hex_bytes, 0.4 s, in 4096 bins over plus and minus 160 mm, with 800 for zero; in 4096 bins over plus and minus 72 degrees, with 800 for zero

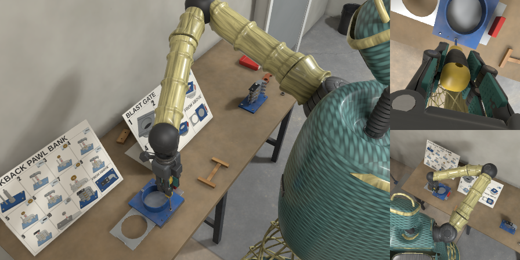R -84 939 621, 0 100 0, 54 0 84, 31. Base. Camera 2028, 0 74 68, 100 0 0

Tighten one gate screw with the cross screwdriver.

81B7ED7FB7FA7FDCF9E95800800800
